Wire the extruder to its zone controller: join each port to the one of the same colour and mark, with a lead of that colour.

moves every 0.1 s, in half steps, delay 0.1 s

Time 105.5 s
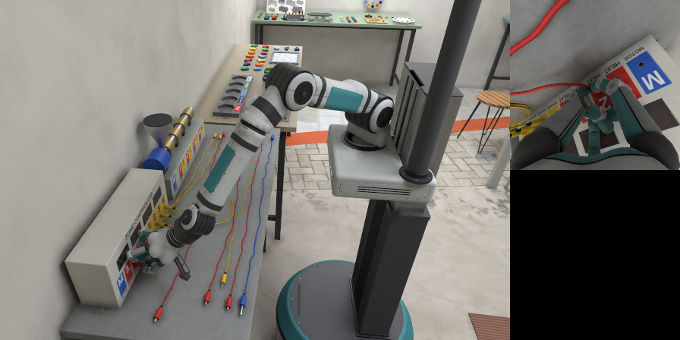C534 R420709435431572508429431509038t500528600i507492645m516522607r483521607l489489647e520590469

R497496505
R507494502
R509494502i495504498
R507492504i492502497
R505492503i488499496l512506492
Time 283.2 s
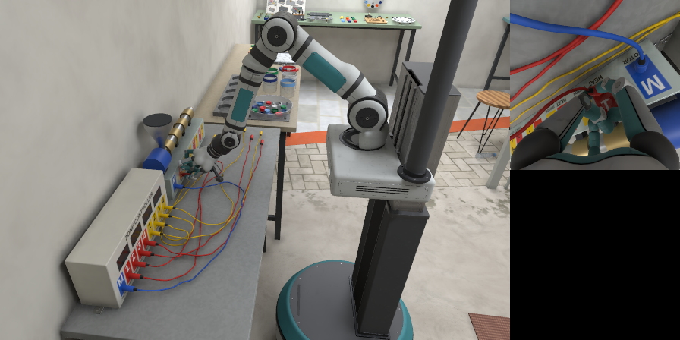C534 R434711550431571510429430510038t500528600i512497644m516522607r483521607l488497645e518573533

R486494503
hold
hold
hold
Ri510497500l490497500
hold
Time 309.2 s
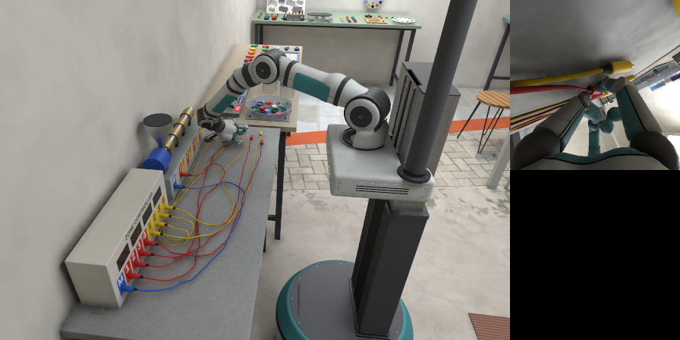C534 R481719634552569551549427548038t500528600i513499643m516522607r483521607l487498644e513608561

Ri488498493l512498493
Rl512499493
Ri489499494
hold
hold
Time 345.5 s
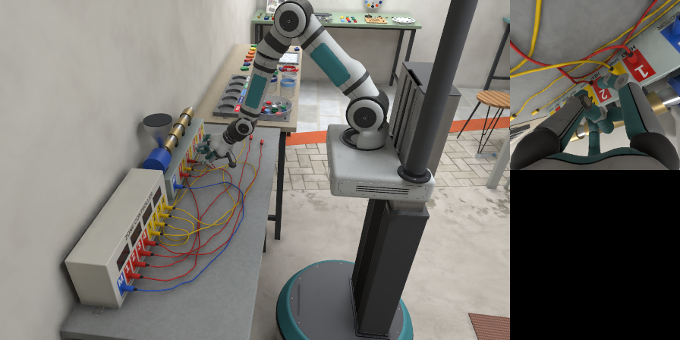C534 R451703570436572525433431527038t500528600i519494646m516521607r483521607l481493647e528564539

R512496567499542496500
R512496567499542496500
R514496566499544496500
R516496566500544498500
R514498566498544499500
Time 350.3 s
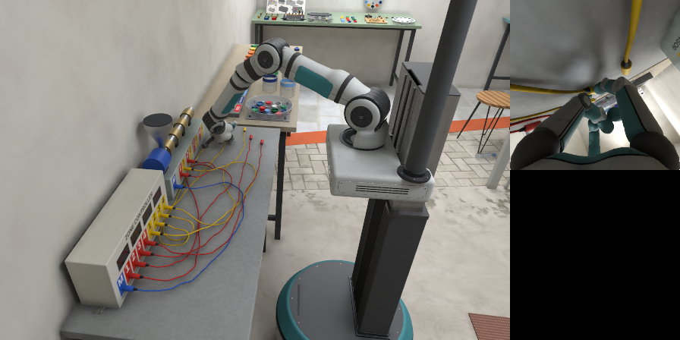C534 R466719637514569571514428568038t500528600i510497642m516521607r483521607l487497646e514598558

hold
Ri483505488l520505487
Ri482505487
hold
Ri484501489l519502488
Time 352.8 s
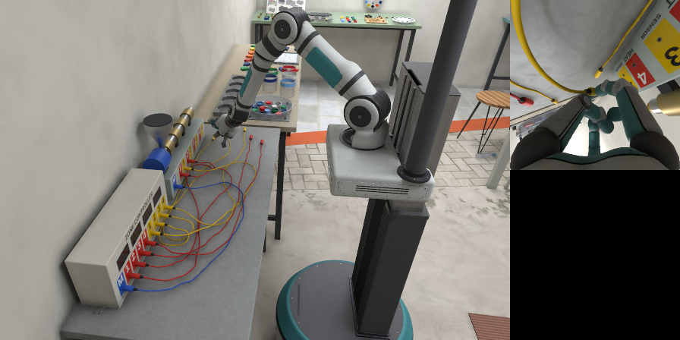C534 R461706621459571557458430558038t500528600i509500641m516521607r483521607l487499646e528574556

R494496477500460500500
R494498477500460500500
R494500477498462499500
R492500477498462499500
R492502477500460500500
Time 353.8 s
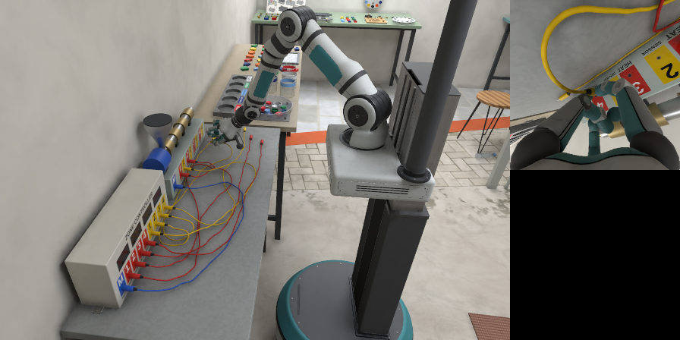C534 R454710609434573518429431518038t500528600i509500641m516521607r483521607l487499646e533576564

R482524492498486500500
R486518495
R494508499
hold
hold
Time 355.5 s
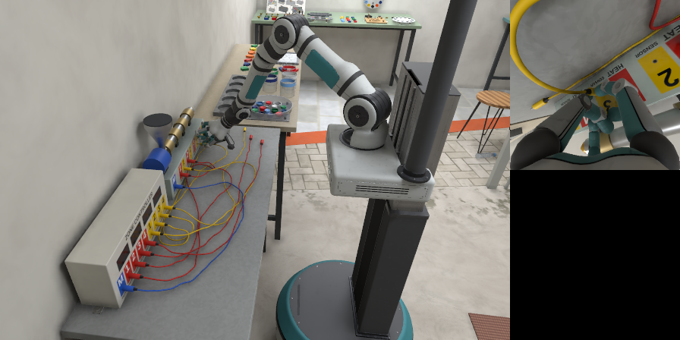C534 R443711609433573514428432514038t500528600i509500641m516521607r483521607l487499646e528581564

R492496500
R494498499
R494498499
hold
hold
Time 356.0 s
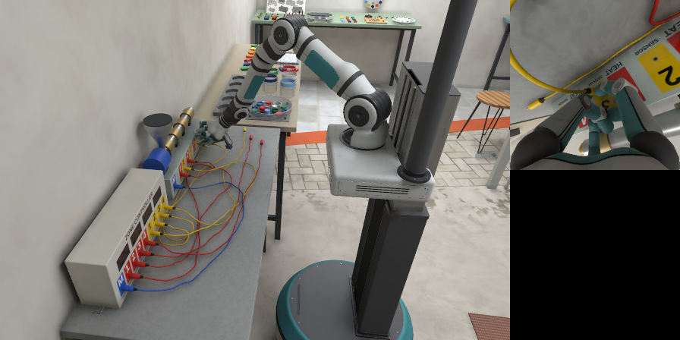C534 R441711609433573514428432514038t500528600i509500641m516521607r483521607l487498646e528581564

hold
R496496499
R494496499
R490496500
R488496501
R487496499
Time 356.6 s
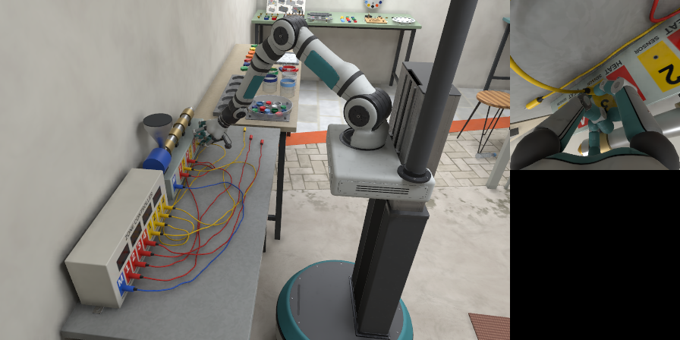C534 R440711610433573514428432514038t500528600i508498641m516522607r483521607l487496646e528581564

R487496499
hold
hold
hold
Ri502499499m500501500l502500497
Ri510497500l490497500
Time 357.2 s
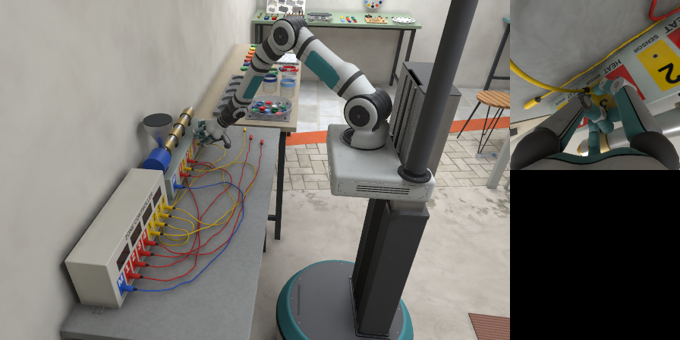C534 R440710610433573514428432514037t500528600i508497642m515520606r483521607l487495646e527582564

hold
Rt500500501i510497499m500501501l490498499
R496498499500500500500i510497499l494499500
Ri507498500l500500501
hold
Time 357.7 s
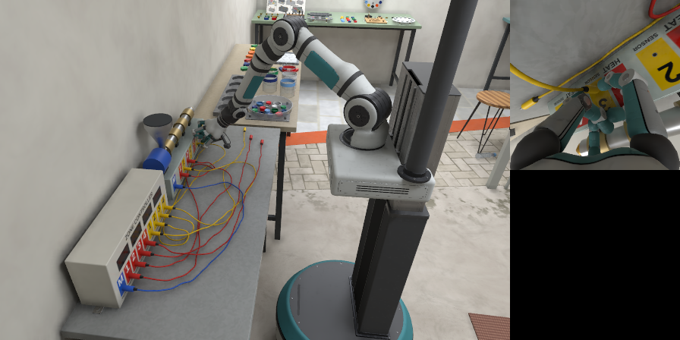C534 R439710610432572513429431514037t500528599i521493640m515519605r483521607l476492645e527582564

Rl503500501
Ri500500501
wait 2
R501500498501500498500
R510500498502496500500
R522502497500494502500
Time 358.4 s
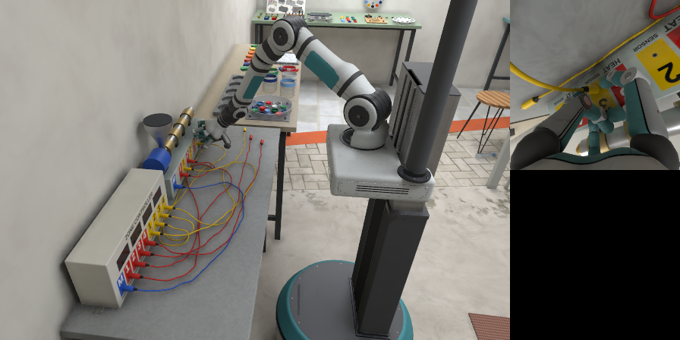C534 R440710609432572512429431512037t500528600i523492641m515520606r483521607l479492647e528582564

R530500497500492502500i499500501
R528498497500494502500i499500503
R518498498500496502500i497501503l500501500
Ri498501503
Ri499501502
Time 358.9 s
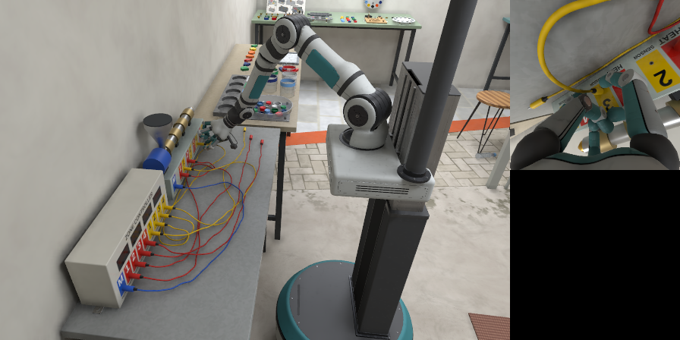C534 R445711609430571509430429509038t500528600i522493645m515520606r483521607l479493647e530581566

R502498500
hold
Ri490503500l510503500
hold
Ri490503500l510503500
Ri489503498l512504497
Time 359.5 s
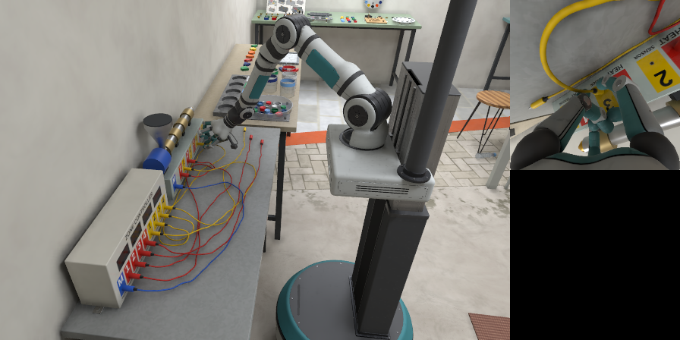C534 R445711609430571509430429509038t500528600i514496646m515520606r483521607l487496647e530581566

Ri490503497l509503497
Rl510503495
Ri488504495l514504492
Ri485504492l518505489
Ri483504491l519504488
Ri480504487l520504486
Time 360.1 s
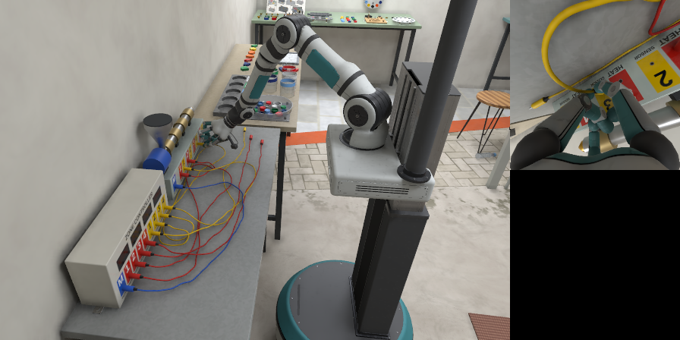C534 R445711609430571509430429509038t500528600i509498647m515520606r483521607l491499647e530581566

Ri479503486l521503486
Ri479502486l521502486
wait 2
R496498499
R490496500
R484496502
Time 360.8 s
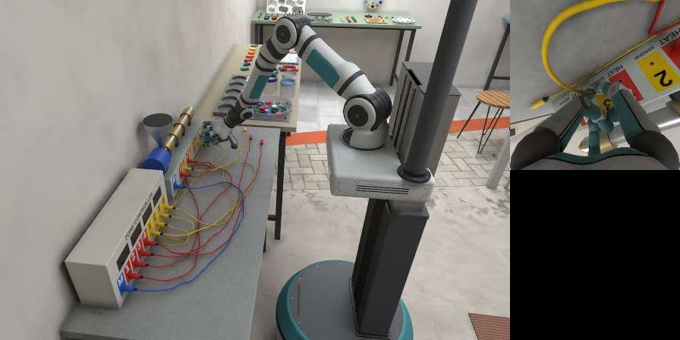C534 R445711609430571509430430509038t500528600i509498647m515520606r483521607l491498647e530581566

R478494501
R478496501
R474496502i492507494l508506495
R474498502i488513490l512511491
R474498502i485518487l515517488
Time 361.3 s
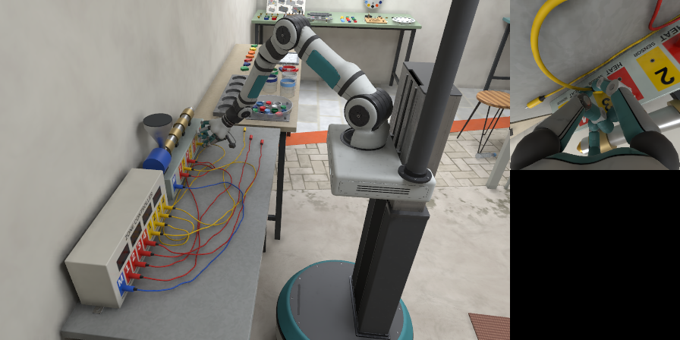C534 R443710610431572509429430509038t500528600i509492647m515520606r483521607l491492647e529582566

Ri485520486l515520487
R474498502501498504500i485520487l514520487
Ri486520487l514520487
hold
hold
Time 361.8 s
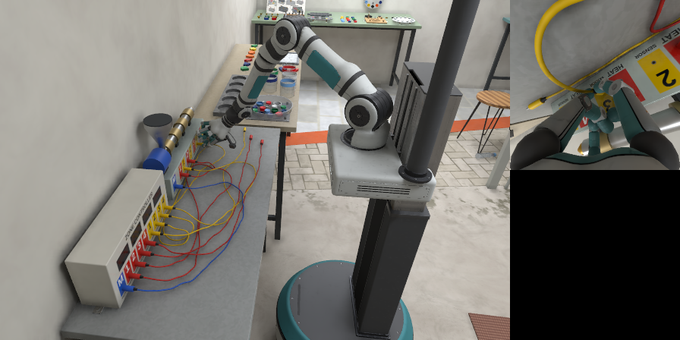C534 R444711610431572509428431509038t500528600i510497646m515520606r483521607l491498645e529582566

R476490502
R485492499
R496492499
R503492497
R506492499i493494499l507495499
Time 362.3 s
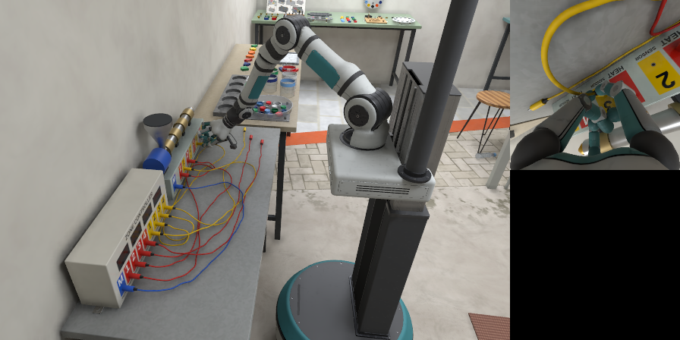C534 R445712609431572509429430509038t500528600i509505644m515520606r483521607l491504645e530581566

R506492499i491486500l511487498
Ri489487500l513487497
R505500497i488487497l515488494
Ri486489494l516490491
Ri486490492l516492490
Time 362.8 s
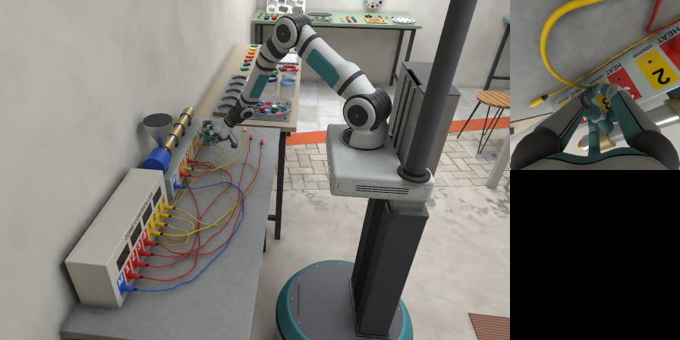C534 R445710609429570509430429508038t500528600i505497647m515520606r483521607l494496646e531580566

Ri505488500l497489499
Ri507489501l493489501
Ri508490501l492491500
Ri509494500l491495500
Ri511502500l489502500
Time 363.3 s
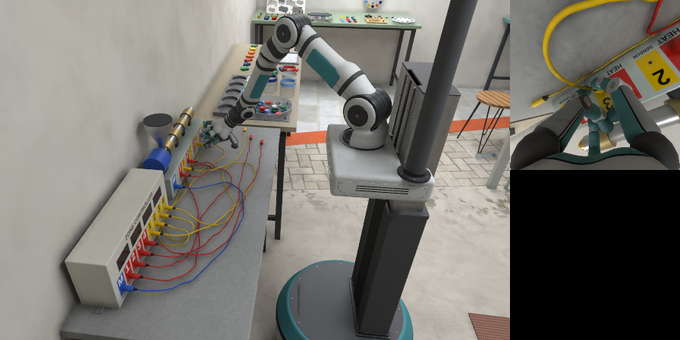C534 R446711609430571509430429508038t500528600i512487647m515520606r483521607l489487646e531581566

Ri507506500l493505501
Ri504506500l496505501
Ri500504500l499504501
hold
hold
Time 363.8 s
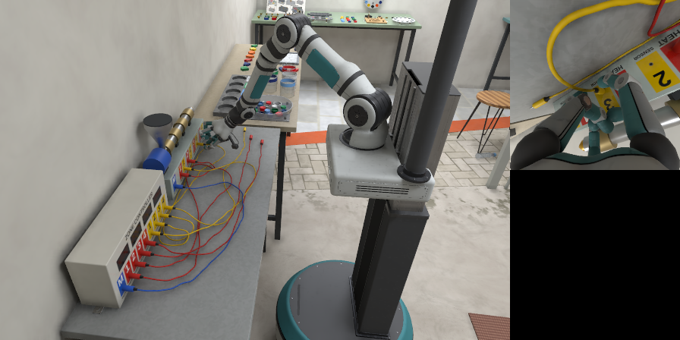C534 R446711609430571509430429508038t500528600i519493647m515520606r483521607l480493647e531581566

R512488499500502500500
R524478498500506502500
R536472497500518502500
R541472500501530504500
R534478504501536504500
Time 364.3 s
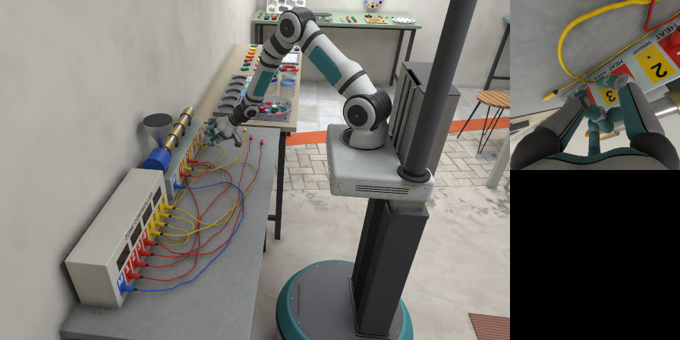C534 R453706609430569518433428517038t500528600i519493647m515520606r483521607l480493647e534574563

R522488507501540504500
R514496507501540504500
R510500508503540503500
R507500511502540501500
R506502509500542500500
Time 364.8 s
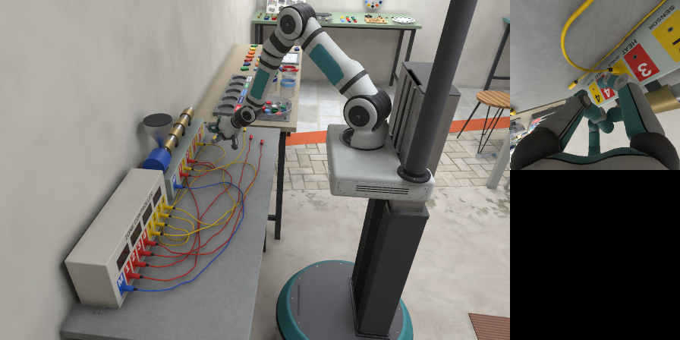C534 R457705612440567544446426539038t500528600i519493647m515520606r483521607l480493647e531572557

R506502509500542500500
R507500511500542500500
R507500511498542499500
R509502510497542497500
R507502511495542497500
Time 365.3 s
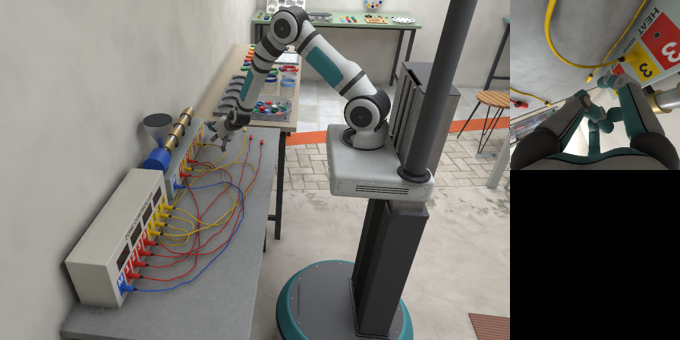C534 R459705616462568562464427558038t500528600i519493647m515520606r483521607l480493647e525574551

R507502511495542497500
R507502511495544497500
R507502511493544498500
R507500511491544498500
R509502512490544500500
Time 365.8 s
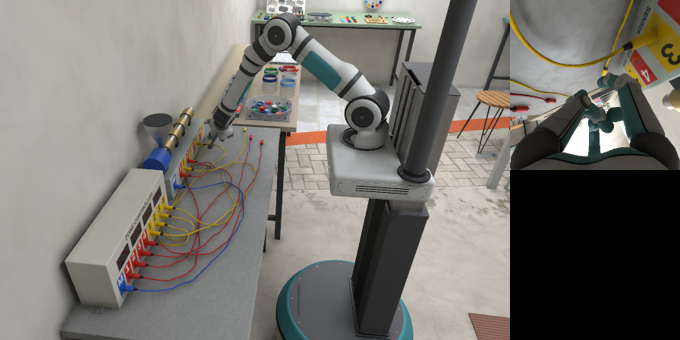C534 R460706619490573568489432572038t500528600i519493647m515520606r483521607l480493647e520578549

R507502513490544500500
R507502511492540500500
R504500509492534500500
R504500507492526502500
R506500507494520501500
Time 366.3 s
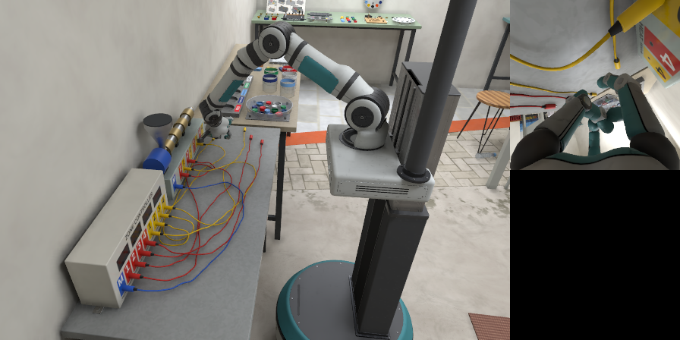C534 R462707622512579561515438577038t500528600i519493647m515520606r483521607l480493647e517584551

R505500505496514501500
R503498503498510500500
hold
hold
hold
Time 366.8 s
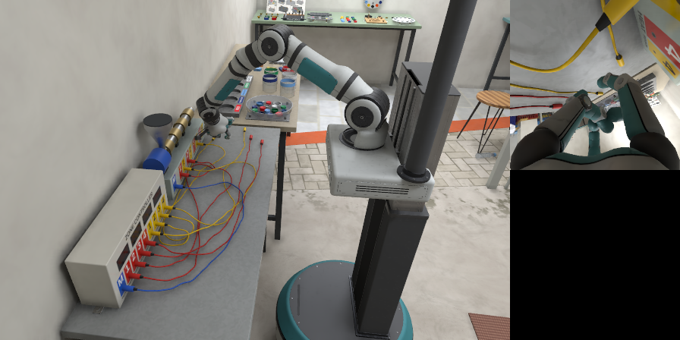C534 R462707622517580558522440577038t500528600i519493647m515520606r483521607l480493647e517586552

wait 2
Ri510497499
Ri513496501
Ri523493506
Ri523493505
Ri523493503
Ri524492501
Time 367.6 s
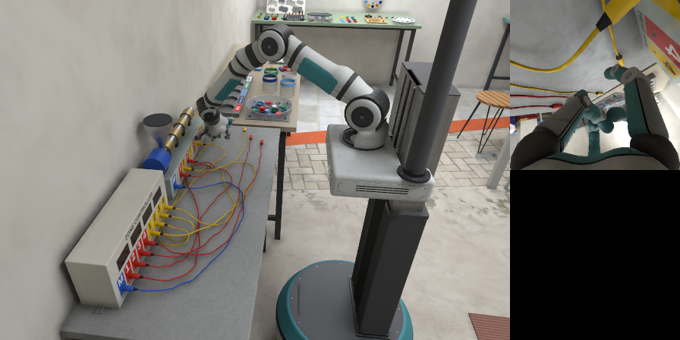C534 R462707622517580558522440577038t500528600i542486652m515520606r483521607l480493647e517586552

Ri524492499
Ri524492497
Ri524492495
Ri520493494
Ri515495495
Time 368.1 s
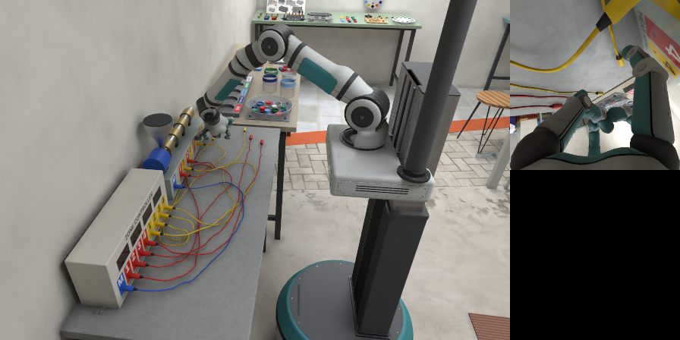C534 R462707622517580558521440577038t500528600i578475649m515520606r483521607l480493647e517586552

hold
R502498501
R506498509502498500500
R511498520504494499500
R518500539508486500500
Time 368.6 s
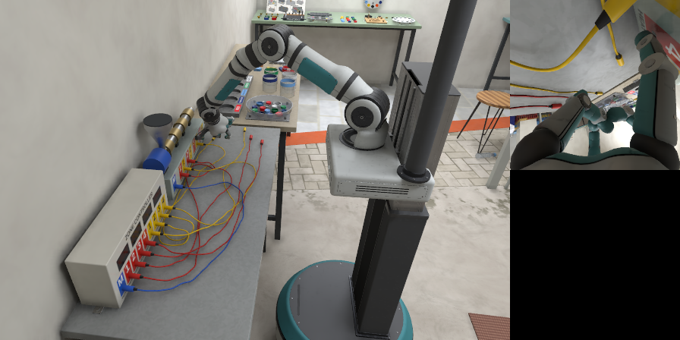C534 R463707623516579559521439576038t500528600i589471645m515520606r483521607l480493647e517586552

R523504552512482499500
R525518550512484497500
R517530537510488498500
R513530519
R512520505502498501500
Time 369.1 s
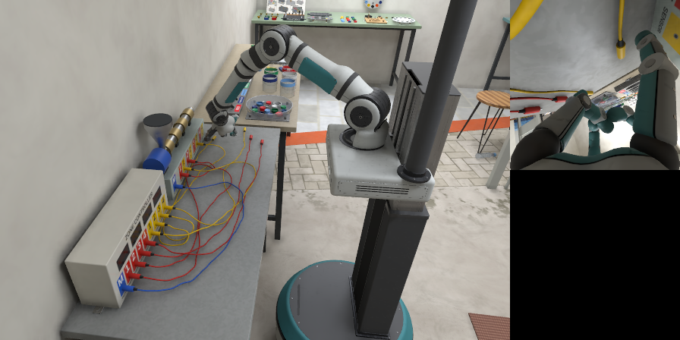C534 R468712636509573567509432573038t500528600i589471645m515520606r483521607l480493647e518590558

R516510500
R522502499
R527498500
R529498501
R531498501
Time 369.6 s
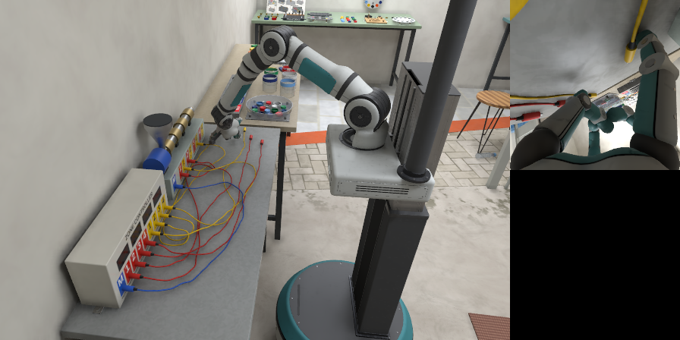C534 R472715636508573568510432572038t500528600i589471645m515520606r483521607l480493647e520589559

R531498501
R529498501
R531498501
R533498498
R531498499
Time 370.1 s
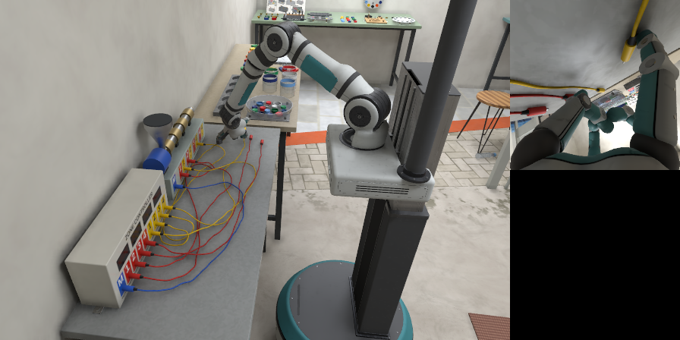C534 R480715637508573568510432572038t500528600i589471645m515520606r483521607l480493647e523585560

R531498499
R528498497
R520488499
R506478501
R487474497498502500500
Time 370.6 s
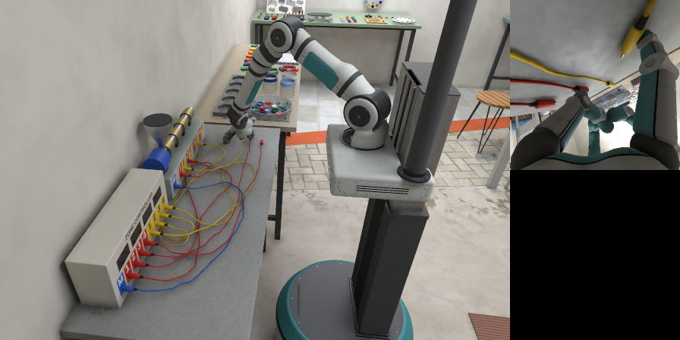C534 R487713637509573568510432572038t500528600i589471645m515520606r483521607l480493647e526581561

R471472493496506501500
R459472492496508501500
R452476489494510499500
R448478488492512500500
R446478489492514502500
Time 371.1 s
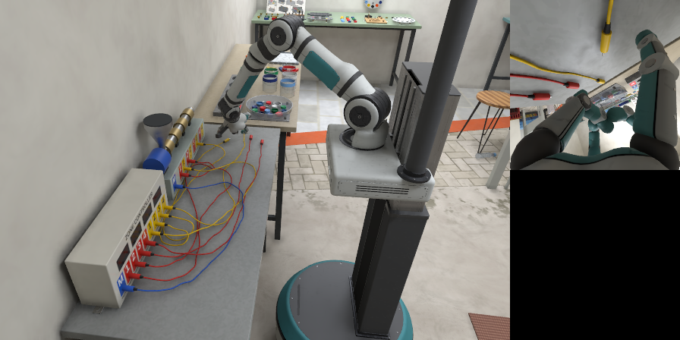C534 R477707634513576564515435574038t500528600i589471645m515520606r483521607l480493647e523581557

R448480488493512504500
R454482491494510501500
R468486494496508501500
R480492495
R493496496
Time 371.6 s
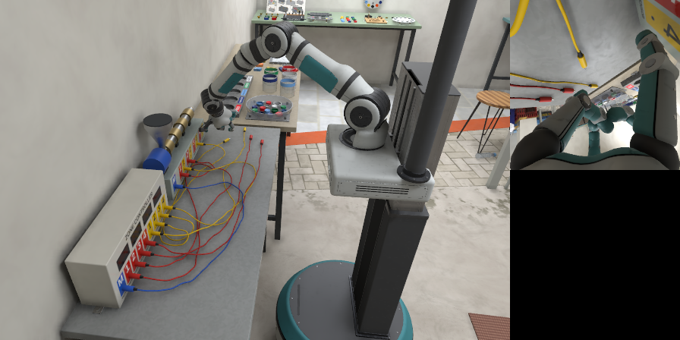C534 R465703632518579558523439576038t500528600i589471645m515520606r483521607l480493647e519585556

R500498498498500500500
hold
hold
hold
R513500501502498501500
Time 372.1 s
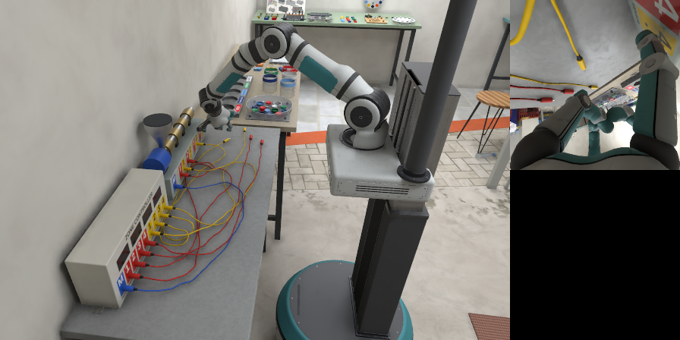C534 R464702632518580557523440577038t500528600i589471645m515520606r483521607l480493647e519585556

R525504502506494501500
R544510502508488498500
R558518502510484498500
R565524503512482497500
R560530502510484498500
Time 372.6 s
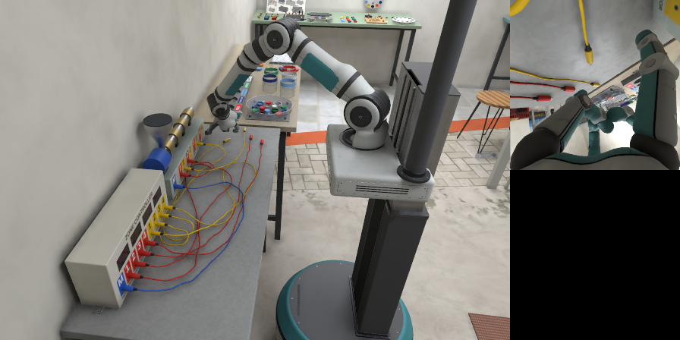C534 R475706633512576564515435574038t500528600i589471645m515520606r483521607l480493647e523581557

R539536501506490499500
R520538499502494500500
R514528499
R518512500
R523500501
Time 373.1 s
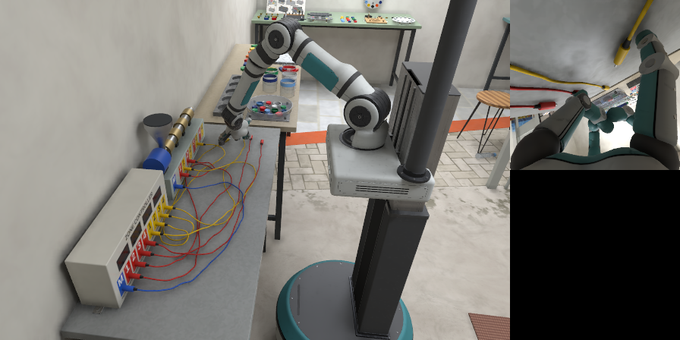C534 R483715633508573567509432573038t500528600i589471645m515520606r483521607l480493647e523583559

R527498500
R529498499
R529498499
R531500499
R531498499
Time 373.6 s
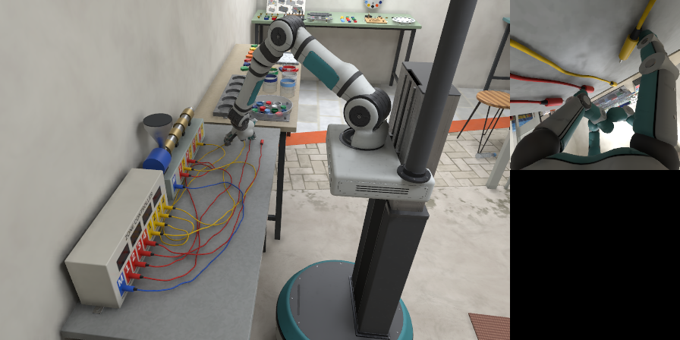C534 R490715633508573568509432573038t500528600i589471645m515520606r483521607l480493647e526580560

R531498499
R530498497
R528498497
R526496498
R514486499
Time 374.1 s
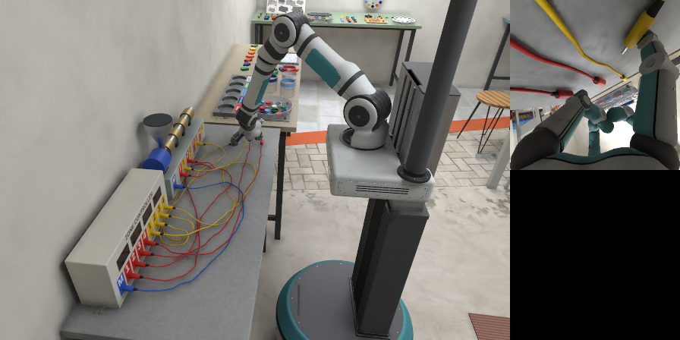C534 R498715633508573567509432573038t500528600i590471645m515520606r483521607l480493647e529578561

R500474498500504500500
R479470497500514500500
R462472495498524500500
R453476493494530501500
R450478490493534504500
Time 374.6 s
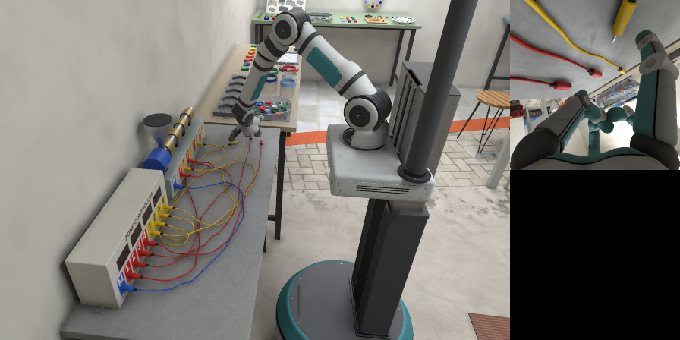C534 R493708632517574565519433572038t500528600i589471645m515520606r483521607l480493647e527577558

R446480489493536504500
R444480489493538504500
R448482490495536503500
R454484491495532503500
R468488494495524503500
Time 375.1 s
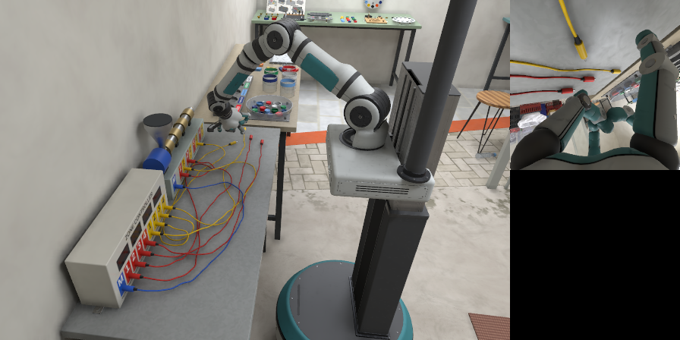C534 R478703629534579552545438565038t500528600i589471645m515520606r483521607l480493647e520586557

R480492495496514501500
hold
hold
hold
hold
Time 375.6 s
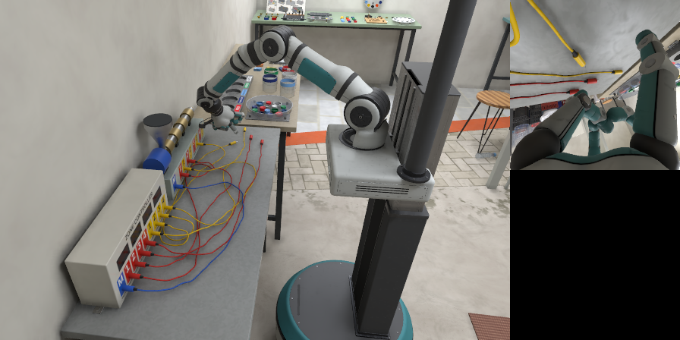C534 R474702628538580546551440562038t500528600i589471645m515520606r483521607l480493647e518588557

hold
hold
R508500500502494500500
R515502501504486499500
R525504500506476499500
R535510500505466497500
